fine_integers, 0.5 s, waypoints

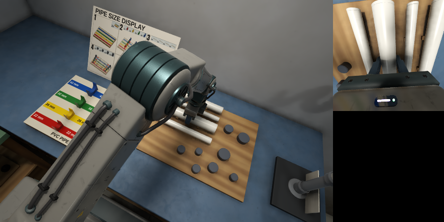R 644 -129 840, 0 -1 -100, 100 1 0, 41. Base. Camera 209 -158 1493, 53 17 -83, 43 -90 9
64353,-12917,83952,22135,22260,-117,4074,0,0,0

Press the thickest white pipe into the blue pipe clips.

63919,-12016,86952,22072,22181,-206,77,33,3,3
